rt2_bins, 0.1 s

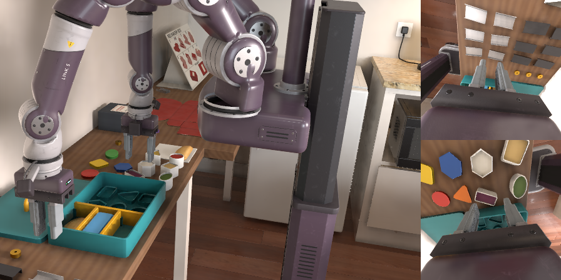R 351 -79 96, 0 0 -100, -100 1 0, 56. L 360 424 147, -1 0 -100, 100 -1 -1, 24. Base. Camera -76 1163 669, 16 -92 -37, -98 -20 6

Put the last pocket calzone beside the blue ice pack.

0 123 106 128 128 128 129 103 128 128 128 128 128 128 190 128 128 128
